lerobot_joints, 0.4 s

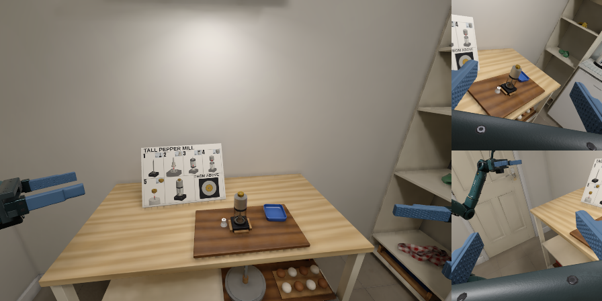R joints -12 50 43 117 -42 81 -50, 331 -310 387, 30 95 -7, 95 -31 -2, 110. L joints 13 43 24 116 -78 65 -21, 467 296 408, 67 -74 -7, -73 -67 17, 110. Torso joints 442. Base. Head -2 21. Camera 122 -3 609, 93 -3 -36, -3 -100 0
{"right_j1.pos": -11.9, "right_j2.pos": 49.7, "right_j3.pos": 43.0, "right_j4.pos": 116.7, "right_j5.pos": -42.2, "right_j6.pos": 81.4, "right_j7.pos": -50.1, "right_grip.pos": 100, "left_j1.pos": 13.3, "left_j2.pos": 43.5, "left_j3.pos": 23.7, "left_j4.pos": 116.3, "left_j5.pos": -78.4, "left_j6.pos": 64.9, "left_j7.pos": -21.3, "left_grip.pos": 100, "t1.pos": 441.7, "forward.pos": 0.0, "left.pos": 0.0, "turn_left.pos": 0.0, "pan.pos": -1.9, "tilt.pos": 21.2}

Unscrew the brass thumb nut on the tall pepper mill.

{"right_j1.pos": -11.8, "right_j2.pos": 49.8, "right_j3.pos": 42.9, "right_j4.pos": 116.6, "right_j5.pos": -42.2, "right_j6.pos": 81.3, "right_j7.pos": -50.2, "right_grip.pos": 100, "left_j1.pos": 13.5, "left_j2.pos": 43.5, "left_j3.pos": 23.6, "left_j4.pos": 116.2, "left_j5.pos": -78.4, "left_j6.pos": 64.9, "left_j7.pos": -21.3, "left_grip.pos": 100, "t1.pos": 441.7, "forward.pos": 34.4, "left.pos": -55.5, "turn_left.pos": 3.5, "pan.pos": -1.9, "tilt.pos": 21.2}
